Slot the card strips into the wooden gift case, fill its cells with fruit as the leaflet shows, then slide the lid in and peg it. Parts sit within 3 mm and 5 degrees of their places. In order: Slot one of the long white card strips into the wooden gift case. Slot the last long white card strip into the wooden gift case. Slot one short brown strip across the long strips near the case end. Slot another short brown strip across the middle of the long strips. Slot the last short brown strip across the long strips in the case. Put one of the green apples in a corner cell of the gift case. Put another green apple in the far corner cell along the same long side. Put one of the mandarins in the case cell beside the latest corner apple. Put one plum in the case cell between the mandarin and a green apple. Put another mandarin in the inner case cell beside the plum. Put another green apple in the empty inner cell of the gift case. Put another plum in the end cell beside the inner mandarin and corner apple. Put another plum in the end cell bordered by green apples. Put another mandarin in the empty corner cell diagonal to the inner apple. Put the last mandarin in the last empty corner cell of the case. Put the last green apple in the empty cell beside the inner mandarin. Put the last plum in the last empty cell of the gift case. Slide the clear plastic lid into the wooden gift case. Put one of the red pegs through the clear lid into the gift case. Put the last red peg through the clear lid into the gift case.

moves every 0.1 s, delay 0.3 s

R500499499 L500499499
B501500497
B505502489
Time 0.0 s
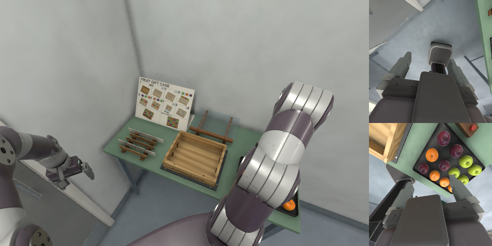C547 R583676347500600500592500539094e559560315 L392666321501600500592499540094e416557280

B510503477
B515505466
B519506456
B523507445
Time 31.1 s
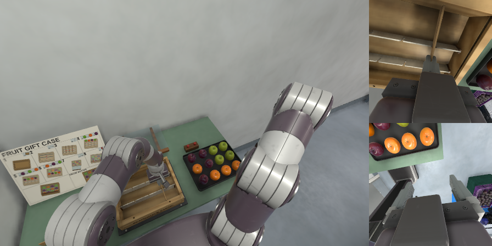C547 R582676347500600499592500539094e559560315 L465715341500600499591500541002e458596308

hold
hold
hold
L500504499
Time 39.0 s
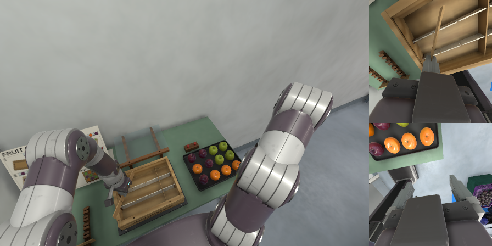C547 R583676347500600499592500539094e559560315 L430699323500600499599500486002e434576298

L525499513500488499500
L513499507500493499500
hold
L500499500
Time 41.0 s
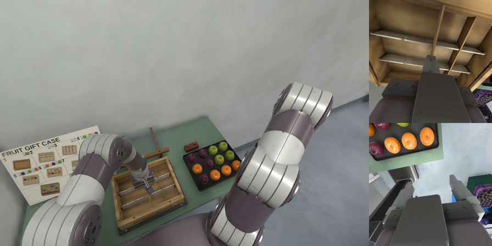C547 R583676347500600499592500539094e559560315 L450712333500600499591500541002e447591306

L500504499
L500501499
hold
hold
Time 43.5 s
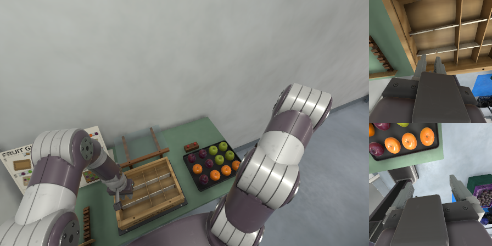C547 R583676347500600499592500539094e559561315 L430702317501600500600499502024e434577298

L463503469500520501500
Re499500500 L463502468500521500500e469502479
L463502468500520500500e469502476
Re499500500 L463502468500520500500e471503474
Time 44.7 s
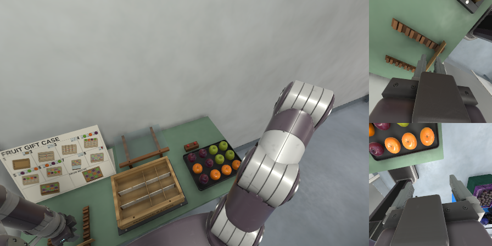C547 R583675347500600499592500539094e559559315 L386703280501600500566499424024e398577272

L477501480499512501500
L488500488499507501500
L495500495
hold
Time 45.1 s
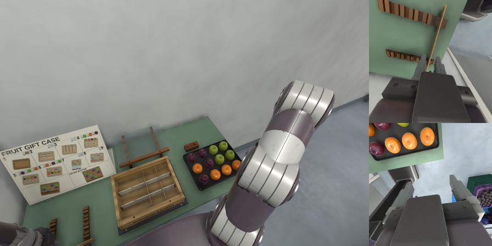C547 R583675347500600499592500539094e560559315 L373704270502600501545500411024e389579262

hold
L508508503
L515517506
L518526507
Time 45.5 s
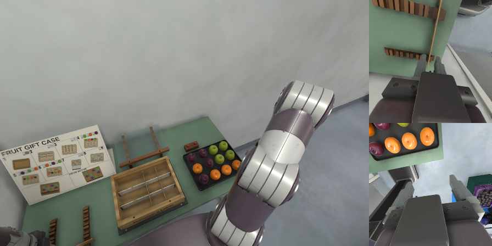C547 R583675347500600499592500539094e559559315 L371704268501600500541499409024e387579260

L514530506
L509529503
L503523500
L500513499
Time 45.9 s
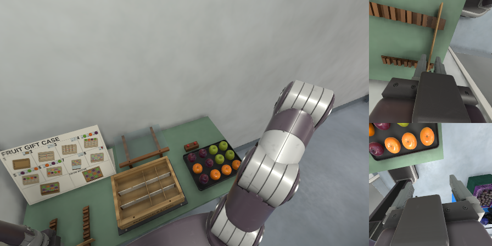C547 R583675347500600499592500539094e559559315 L376712270501600499541499409024e387584264

hold
hold
L501499499500501500476
hold
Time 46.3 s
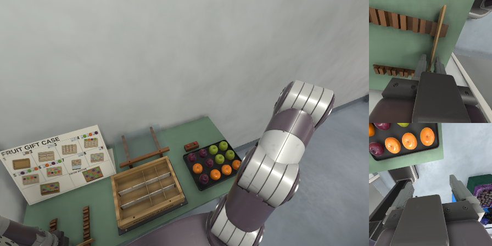C547 R583675347500600499592500539094e560559315 L378720271501600499541499409024e385593267

L500500499500500500500
hold
hold
hold
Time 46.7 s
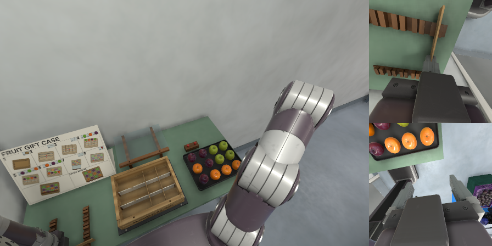C547 R583675347500600499592500539094e559559315 L378720270501600499540499408002e385593267

L500486499e507488496
L500471499e515474493
Re500500499 L501456500500499500500e518461492
Re500500499 L504451503500498500500e521457494
L513460512500492499500
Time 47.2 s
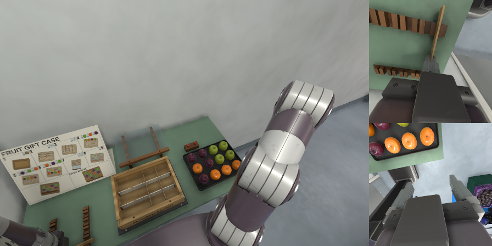C547 R583675347500600499592500539094e560559315 L378718270501600499541499409002e386592266

L522474521500486499500
L527487527500482499500
L529495529500481499500
L530499529500480499500
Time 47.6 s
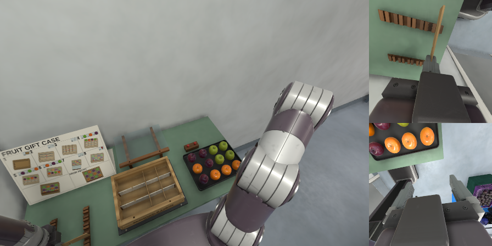C547 R583675347500600499592500539094e559560315 L379701273500600500545500411002e394576264

L530500528501481499500
L530500528501481499500
L529500528501481500500
L530499529500480500500
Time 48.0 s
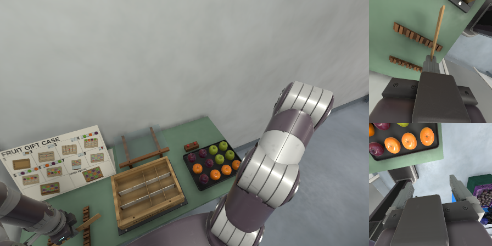C547 R583675347500600499592500539094e559560315 L391698284500600499567499426002e404573272

L530499529501480499500
L530499529501480499500
L529500528501481499500
L529499528501481499500
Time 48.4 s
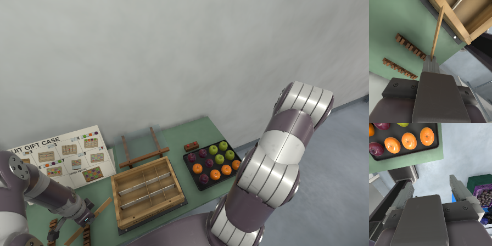C547 R583675347500600499592500539094e559560315 L402698296500600499585500447002e413573281

L529499528501480499500
L530499528500480499500
L530499528500480499500
L529500528501481499500
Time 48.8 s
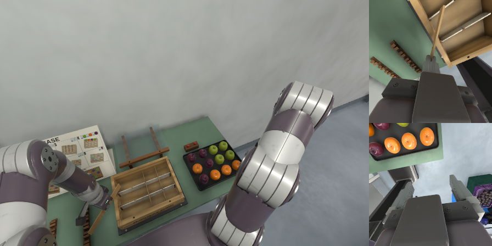C547 R583675347500600499592500539094e559560315 L414698308500600499596500472002e422574288

L528499527501482500500
L524499522500485500500
L517499516501488499500
L509500508501493499500
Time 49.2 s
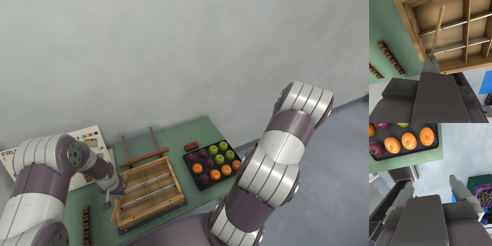C547 R583675347500600499592500539094e559560315 L426698319500600499600500500002e431576294

L503499502
hold
hold
L500510499
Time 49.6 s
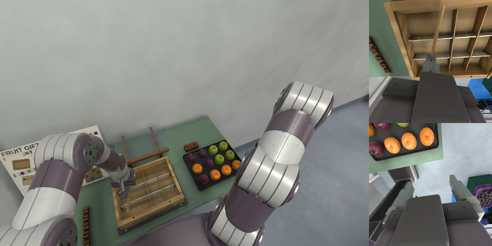C547 R583675347500600499592500539094e559560315 L433698326500600499599500517002e436578296

L500519499
L500519499500498500500
L499513499501495500500
L499510499501491500500
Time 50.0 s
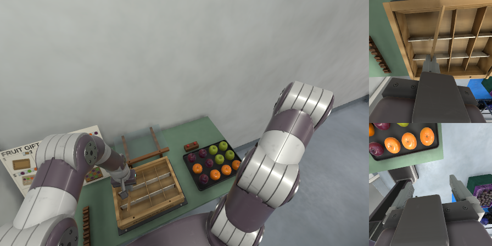C547 R583675347500600499592500539094e559560315 L434700327500600499599500517002e436579297

L499509499501487500500
L500508499500486500500
L500508499500487500500
L500510499500492500500
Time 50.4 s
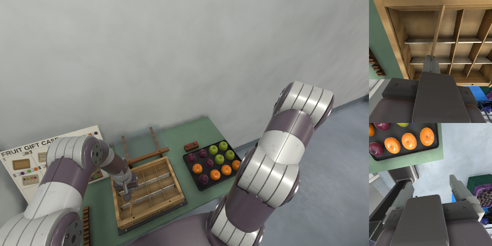C547 R583675347500600499592500539094e559560315 L434706327500600499597500524002e436584300

L499512498
L499512498
L499511499
L500509499
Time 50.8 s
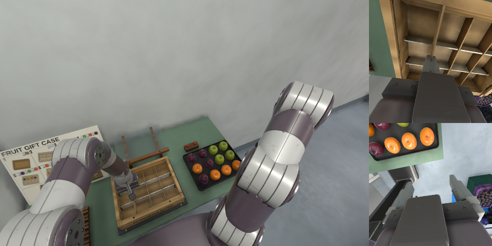C547 R583675347500600499592500539094e559560315 L434710327500600499592500540002e436588301

L500507499
L500504499
hold
hold
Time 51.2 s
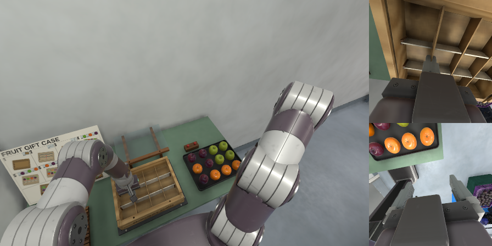C547 R583675347500600499592500539094e559560315 L434715326500600499591500540002e436592303

R492504507500501500497 L499504499
R484510517500503500500 L499508500
R476516528500504500496 L499508501
R471519533501505500490 L498505503
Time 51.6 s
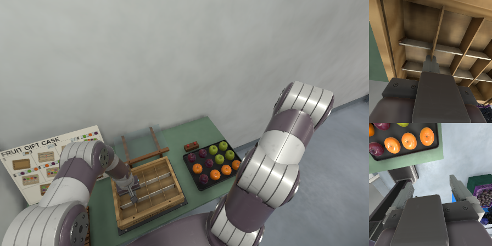C547 R583675347500600499592500539094e559560315 L434717326500600499592500540002e436593303

R469521536501506500500
R468521537501506500495 L499500501500500499522
R467522538501506500500
R467522537501505501495 L499498501
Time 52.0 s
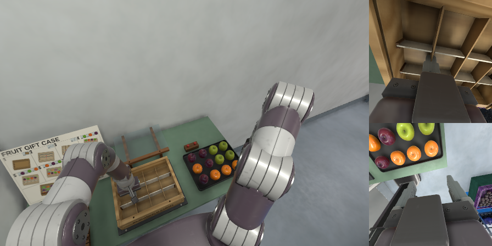C547 R574681358500600499594500534081e555565323 L433720327500600499592500540002e436596304

R468521536501505501500 L499485498500500500500
R469520536502506500495 L500469497
R469521536502506500500 L498455495
R469521536502505501500 L493450490500500500507
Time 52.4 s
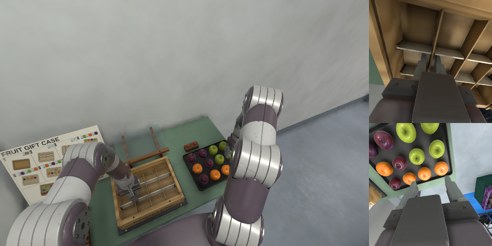C547 R561691373500600499597500526071e549576335 L433720327501600499591500540024e435596304

R474516530501504501500 L482461477
R480512521501504500500 L471475463499500500508
R489506511 L464485455
R496501504502501500497 L462489453499500500506
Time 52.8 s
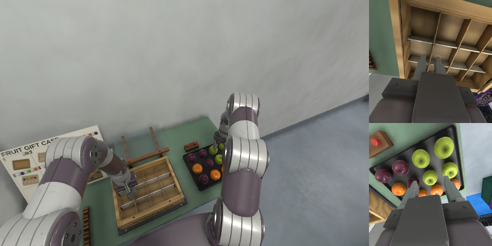C547 R548700388500600499598500518066e541588344 L432704326501600500592499540029e435582298

L462491453
L463491452499500500506
L462491453
L462491453499499501506
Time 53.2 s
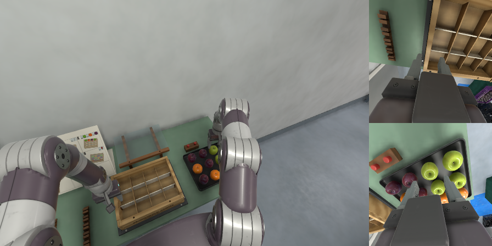C547 R543704394501600500599500515063e538594347 L419696310501600500592499540043e426572288

L461491452
L462491452499500501506
L462491452
L462491452499500501506
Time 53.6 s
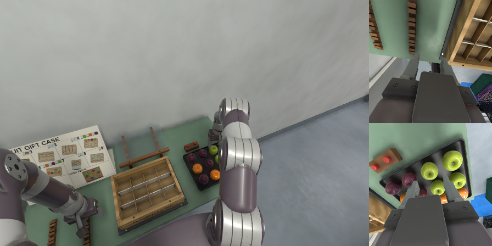C547 R543704394500600500599500514063e538594347 L404692292501600500591499540055e414567276

L462490452
L463490453498500501503
L470492461
L478495471
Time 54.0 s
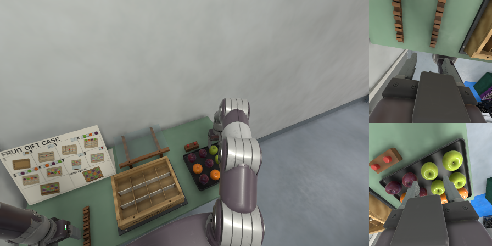C547 R543704395500600501599500514063e538594348 L389689273501600501592498540067e404564262

R500499499 L488497482
L495498492
hold
hold
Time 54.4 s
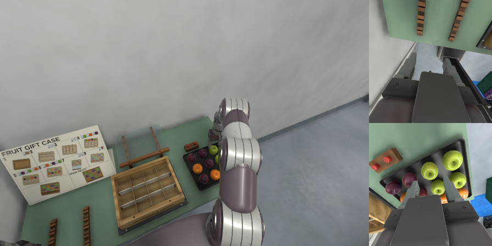C547 R543704395500600501599500514063e538594348 L377686258501600500592499540070e399562251

L500500499500500500500
hold
R501498499
L501499499
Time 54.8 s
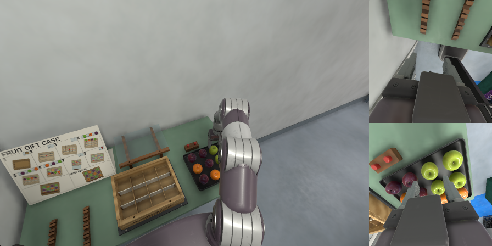C547 R543704394500600501599500514063e538594348 L375685256501600500592500540070e399562249

hold
hold
hold
R500507499500498500500
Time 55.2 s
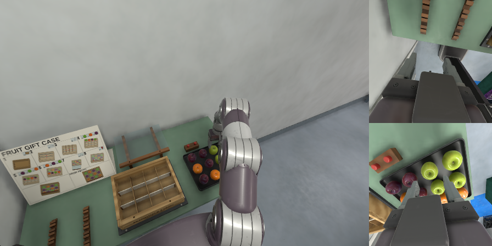C547 R543703395500600501599500514063e538593348 L375686256501600500592499540070e399562249

R500515499500496500500
R500521499500495500500
R500522499500496500500
R500521499500496500500
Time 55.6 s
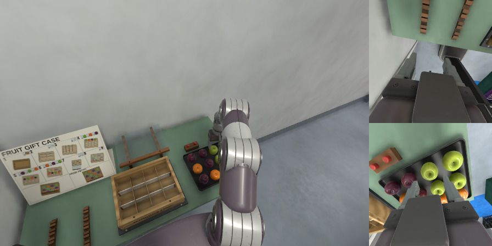C547 R543706394500600500599500516063e538594348 L375685256501600500592499540070e399562250

R500517499501496500500
R500509499
hold
hold
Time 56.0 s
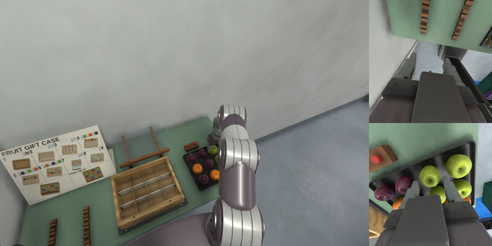C547 R543715394500600500597500523063e538602350 L375685256501600500592499540070e399562249

R500499499500500500484
hold
hold
hold
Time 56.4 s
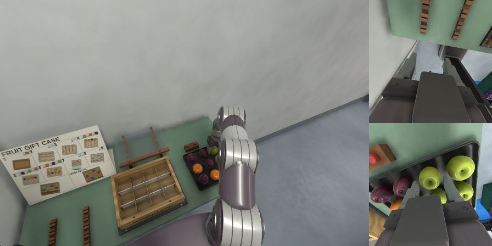C547 R543716394500600501597500524061e538604350 L375685256501600500592499540070e399562249

R500497499
R500486499
R500473499
R498458498500501500500
R493452495
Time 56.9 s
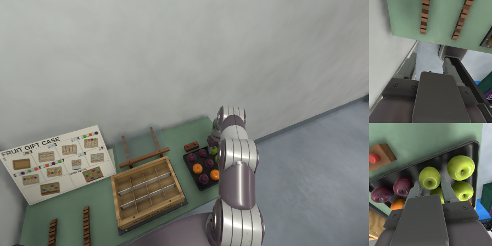C547 R543716394500600500597500524051e538604350 L375685256501600500592499540070e399562249

R480459489499505501500
R465471483499508501500
R455486479499510500500
R451495477499511500500
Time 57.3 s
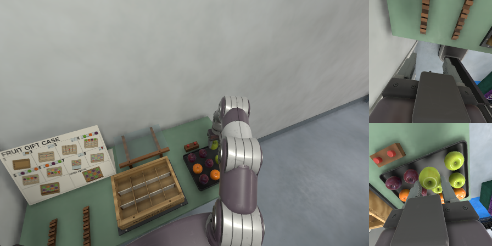C547 R541699393500600501597499522051e537591347 L375685256501600500592500540070e399562249

R450500475499512501500
R450500476500512501500
R450500476500511501500
R451500476499511501500
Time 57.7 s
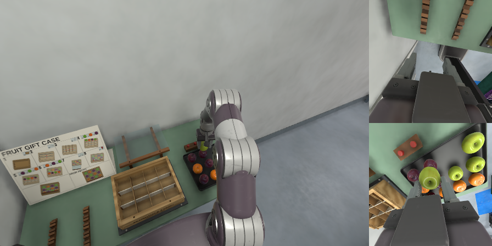C547 R523694385501600501600499508051e527581342 L375686256501600499592499540070e399562250

R450500475499511501500
R450500476500511501500
R450500477500511501500
R450500477499512501500
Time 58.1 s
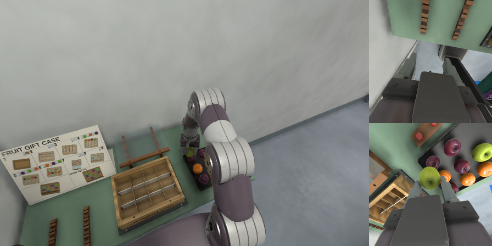C547 R502694376501600501600499491051e514579338 L375686256501600500592499540070e399562250

R451500477499512501500
R453500477500511501500
R461500481500509501500
R471500486500506501500
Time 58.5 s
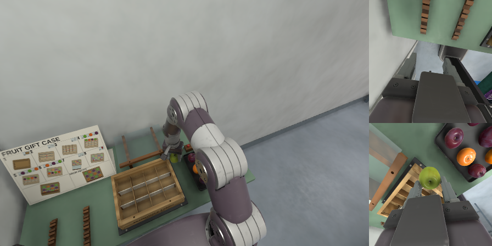C547 R481695367501600500597499475051e501578333 L376686256501600500592499540070e399562250

R484500492499504501500
hold
R501499499500500501500
hold
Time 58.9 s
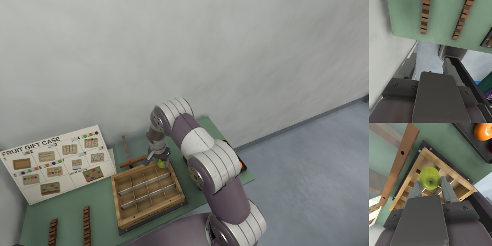C547 R466695360500600501593500464051e491579328 L376686257501600500592499540070e399562250

hold
R501511500
R501523501
R501533501
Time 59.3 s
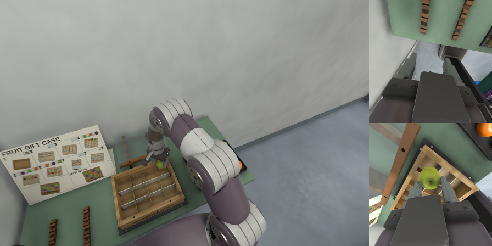C547 R466695359500600500593500464051e490579327 L376686256501600500592499540070e399562250

R501535501
R501529499
R501520499 L501499499
R501508499
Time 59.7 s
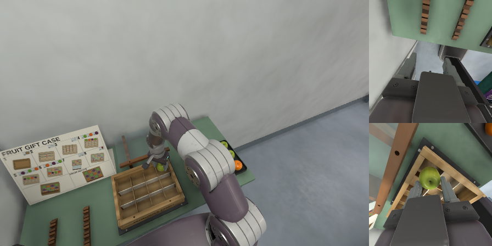C547 R466705360500600500593500464051e488586330 L376686257501600500592499540070e399562250

R502502499500500500510
R501499499500500500505
R501497500
R502486500
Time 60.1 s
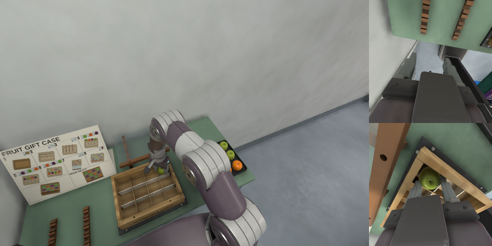C547 R466713359500600500593500464053e487594332 L376686256501600500592499540070e399562250

R503473500
R511464503500497500500
R521463508500493500500
R535477514500488500503
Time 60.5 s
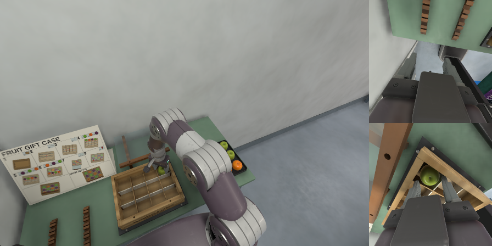C547 R466709359500600500593500464056e487592331 L376686256501600500592499540070e399562249

R547493520500484500500
R553503523500483499500
R552504523500483499500
R553503523500482499500
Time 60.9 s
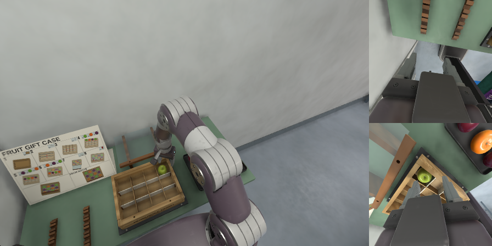C547 R476698364499600501597501476059e495581331 L376686257501600500592499540070e399562250

R553502522501482499503
R553503523501482499500
R553504523501482499500
R552504523500483499500
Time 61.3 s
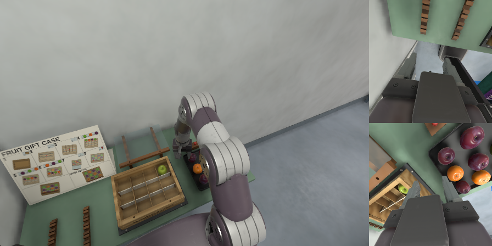C547 R497699374499600500600501500062e508582337 L375686256501600500592499540070e399562249

R552504523500483499503
R552503523501483499500
R552503523501482499500
R553503523501482499500
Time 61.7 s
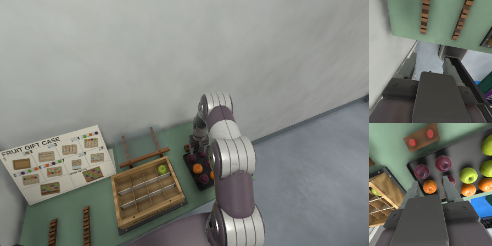C547 R519701383499600500597501525065e521585343 L375686256501600500592499540070e399562249

R553503523501482499500
R552503523501483499500
R550503522501483499503
R542503519501486499500
